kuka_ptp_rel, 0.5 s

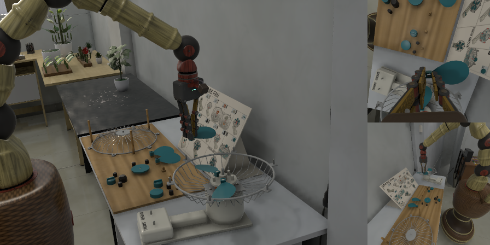R joints 6 16 25 85 2 55 -115, 626 -55 964, -2 3 -100, 95 32 -1, 14. Torso joints 169. Base. Camera 207 -1337 1476, 28 90 -33, 94 -32 -8

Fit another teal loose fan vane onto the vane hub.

PTP_REL {A1 10.89, A2 9.60, A3 -3.49, A4 -10.97, A5 -0.48, A6 5.39, A7 -18.51}
GRIP(11.7)
